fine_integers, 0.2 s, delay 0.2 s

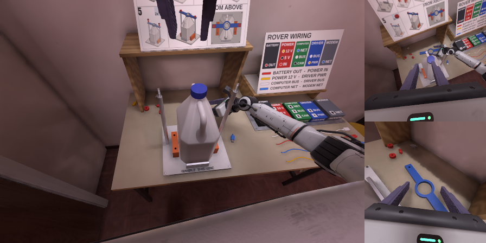R 658 -253 47, 64 43 -64, 55 -83 0, 104. L 401 -78 530, 55 -19 -81, -33 -94 0, 42. Base. Head -11 52. Camera 144 -15 614, 61 -12 -78, -20 -98 0
65778,-25283,4699,-25300,-7603,-11782,10373,40148,-7756,52963,28566,-4932,9186,4182,0,0,0,-1991,9007

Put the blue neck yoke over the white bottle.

67402,-24248,2236,-25317,-7768,-11723,10373,40149,-7756,52966,28563,-4935,9183,4182,1,-20,3,-1987,9007
